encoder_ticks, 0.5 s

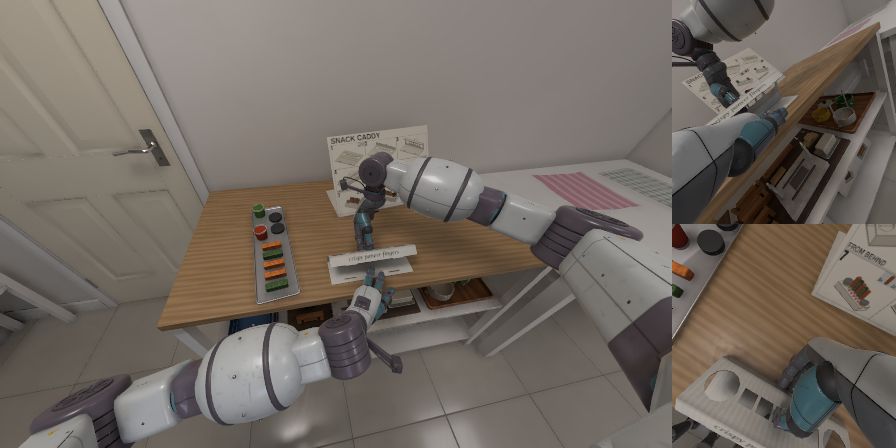R joints 87 49 -65 96 79 -97 49, 643 -245 842, -72 12 -68, 68 -6 -73, 34, tips 21 31 153, 29 85 155, 6 86 154. L joints 68 22 -85 125 1 -77 61, 473 -186 762, 17 -12 -98, -81 55 -21, 35, tips 73 -128 92, 37 -178 119, 6 -189 126. Torso joints 431. Camera 217 -22 1390, 70 -20 -68, -27 -96 0
3033,2608,1310,3137,2949,941,2610,34,21,31,153,29,85,155,6,86,154,2823,2300,1080,3470,2059,1167,2741,35,73,-128,92,37,-178,119,6,-189,126,431

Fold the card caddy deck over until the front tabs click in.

3061,2578,1297,3069,2947,942,2581,42,24,26,154,29,85,155,6,86,155,2833,2288,1092,3448,2135,1144,2727,20,72,-128,92,37,-178,119,6,-166,147,430
